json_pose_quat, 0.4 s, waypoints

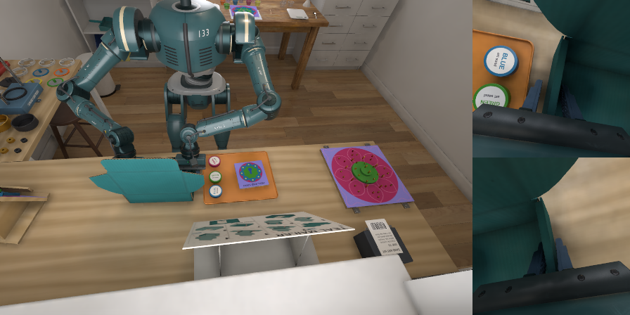R 511 -226 21, 46 -1 -89, 0 -100 1, 18. L 504 1 26, 47 -2 -88, -1 -100 2, 34. Base. Camera 929 102 774, -59 9 -80, 7 100 6
{"right": {"position": [0.511, -0.226, 0.021], "rotation": [0.003, 0.972, 0.001, 0.234], "gripper": 0.018}, "left": {"position": [0.504, 0.001, 0.026], "rotation": [0.009, 0.970, -0.001, 0.245], "gripper": 0.034}, "base": [0.000, 0.000, 0.000]}

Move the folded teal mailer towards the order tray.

{"right": {"position": [0.506, -0.225, 0.040], "rotation": [0.005, 0.973, 0.001, 0.231], "gripper": 0.017}, "left": {"position": [0.501, 0.002, 0.045], "rotation": [0.009, 0.972, -0.001, 0.236], "gripper": 0.037}}
